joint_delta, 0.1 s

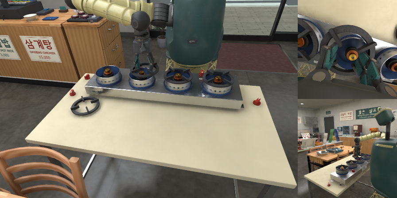R joints 126 59 63 133 -74 -82 69, 523 -223 179, -1 0 -100, 0 -100 0, 61. Torso joints 523. Base. Camera 1365 29 665, -75 -22 -62, -23 97 -6

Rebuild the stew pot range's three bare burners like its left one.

R500506495506495499499490 B500500500
